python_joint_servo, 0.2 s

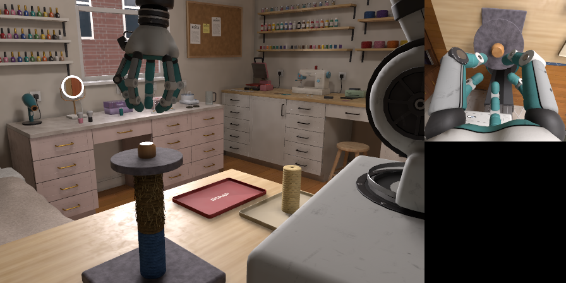R joints 11 14 103 8 63 135, 547 -43 417, 4 10 -99, -86 -50 -8, 52, tips 0 -36 146, 31 -10 146, 19 26 146, -19 26 146, -31 -10 146. Torso joints 803. Camera 22 453 519, 58 -78 -25, -80 -60 -1
arm.servo_j([0.192, 0.238, 1.795, 0.138, 1.108, 2.360])
arm.gripper.move(0.052)
arm.move_thumb(0.000, -0.036, 0.146)
arm.move_index(0.031, -0.010, 0.146)
arm.move_middle(0.019, 0.026, 0.146)
arm.move_ring(-0.019, 0.026, 0.146)
arm.move_little(-0.031, -0.010, 0.146)
torso.move(0.803)

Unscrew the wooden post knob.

arm.servo_j([0.141, 0.270, 1.773, 0.042, 1.101, 2.627])
arm.gripper.move(0.055)
arm.move_thumb(0.000, -0.036, 0.147)
arm.move_index(0.034, -0.011, 0.147)
arm.move_middle(0.020, 0.028, 0.147)
arm.move_ring(-0.020, 0.028, 0.147)
arm.move_little(-0.034, -0.011, 0.147)
